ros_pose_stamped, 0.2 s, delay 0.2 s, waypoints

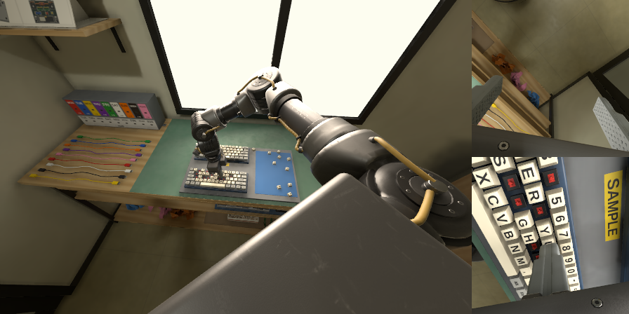R 508 -207 834, -8 -12 -99, 78 -62 1, 0. L 427 451 1196, 0 0 -100, 0 100 0, 110. Head -33 50. Camera 110 -40 1458, 54 -35 -76, -54 -84 0
right_pose: {position: {x: 0.5078, y: -0.2069, z: 0.8341}, orientation: {x: 0.898, y: 0.435, z: -0.060, w: 0.037}}
right_gripper: {position: 0.0000}
left_pose: {position: {x: 0.4274, y: 0.4509, z: 1.1959}, orientation: {x: 0.000, y: 1.000, z: -0.001, w: 0.002}}
left_gripper: {position: 0.1100}
head: {pan: -0.569, tilt: 0.874}

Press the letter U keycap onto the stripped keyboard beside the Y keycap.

right_pose: {position: {x: 0.5069, y: -0.2067, z: 0.8290}, orientation: {x: 0.897, y: 0.436, z: -0.065, w: 0.033}}
left_pose: {position: {x: 0.4311, y: 0.4507, z: 1.1949}, orientation: {x: -0.007, y: 1.000, z: 0.000, w: 0.000}}
